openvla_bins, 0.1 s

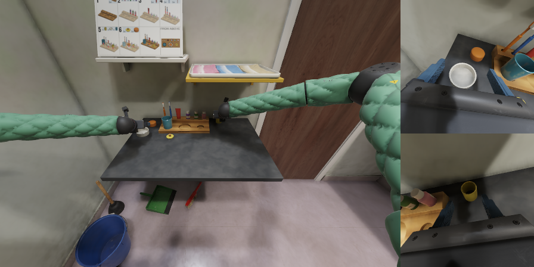R 135 -113 929, -3 6 100, 100 -2 3, 64. L -376 -56 831, -8 -9 99, 100 -5 7, 99. Base. Head 0 34. Camera 514, 0 -82 -57

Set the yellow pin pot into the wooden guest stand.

131 128 131 128 128 128 149 128 128 128 128 128 128 230 128 128 128 128 128
